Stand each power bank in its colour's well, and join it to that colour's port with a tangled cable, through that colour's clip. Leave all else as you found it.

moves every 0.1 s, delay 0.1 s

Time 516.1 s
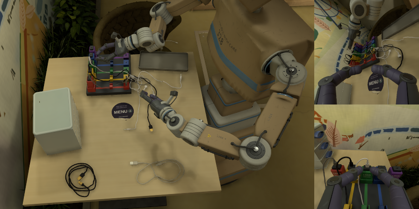C555 R436745485409542494493500600014t500484646i500515647e506732545 L493742424454531583567573510017t500517630i500483631e578709344

R536484505502501487500e485464503 L538508456484515524500
R536485503502500485500e492479497 L536508458485515523500
R534487501501500485500e496490494 L534507461486515522500
R527491499501500488500e502509494 L526505471489511516500
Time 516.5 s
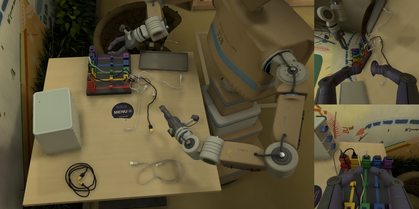C555 R448740486416554495494500600014t500484646i500515647e498714549 L507746407459535584540590483017t500517630i500483631e593703337

R516494501501501492500e508524496 L516502481493507511500
R507497503e507520498 L508501491496505505500
R502498503
L501499501500500500500
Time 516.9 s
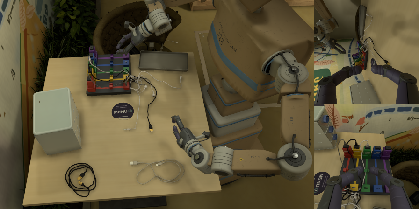C555 R458737486425566496494500600014t500485646i500515647e500719548 L516748395463537585515593466017t500517630i500483631e599700335

hold
L501499501
R501499501500500499500
hold
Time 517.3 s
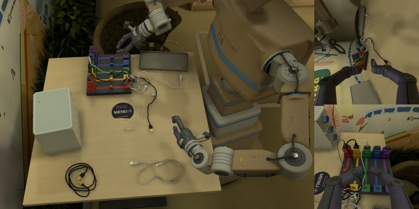C555 R458737486425566496494500600014t500485646i500515647e500720548 L516748395463537585515593466017t500517630i500483631e599700335

L500499502
L499499503
L499499503
hold
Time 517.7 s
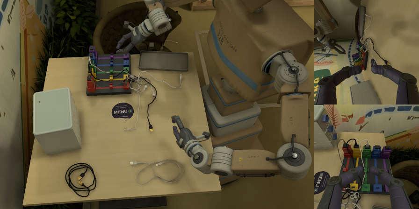C555 R458737486426567496494500600014t500485646i500515647e500720547 L516748396463537585515593466017t500517630i500483631e599700335

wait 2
Rt500492503i500508503
Rt500473506i500527505
Rt500456504i500547503
Rt500452497i500550497
